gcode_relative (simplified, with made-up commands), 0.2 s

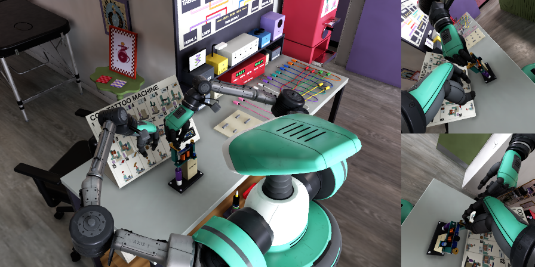R 464 -74 1112, 1 4 -100, 19 98 4, 0, tips 6 37 125, 24 56 126, 6 44 72, -10 41 64, -21 41 57. L 487 36 1141, 0 0 -100, -9 100 0, 12, tips 15 -28 124, 15 -66 126, 7 -43 74, -10 -41 66, -21 -39 59. Base. Camera -223 566 1950, 51 -56 -65, -74 -67 0

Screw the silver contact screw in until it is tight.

T1 G91 G1 X0.0 Y0.0 Z0.0 A0.0 B0.0 C0.0 S0.3
T1 M100 (thumb) 2.4 -0.4 -1.0
T1 M100 (index) -2.4 0.5 -1.2
T2 G91 G1 X0.0 Y0.0 Z0.0 A0.0 B0.0 C0.0 S12.2
